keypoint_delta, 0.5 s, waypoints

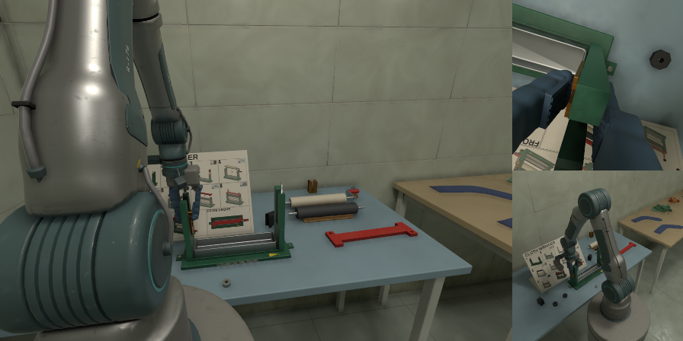R -217 341 595, 0 100 0, -99 0 -15, 25. Base. Camera 481, -1 33 95, 100 2 0

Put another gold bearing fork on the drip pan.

R500501500513500501487500497
